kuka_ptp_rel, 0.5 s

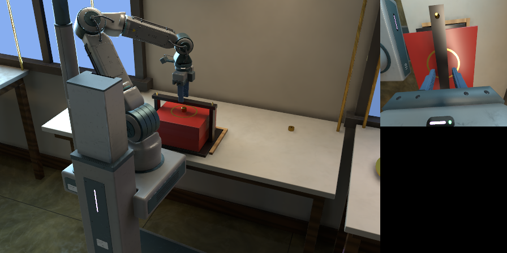R joints -80 41 -108 133 42 68 35, 368 -13 198, 0 0 -100, 100 8 0, 42. Torso joints 419. Base. Camera -982 -720 939, 77 39 -50, 45 -89 0

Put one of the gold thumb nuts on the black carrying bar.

PTP_REL {A1 -6.26, A2 6.45, A3 3.95, A4 -11.17, A5 4.84, A6 9.65, A7 15.30}
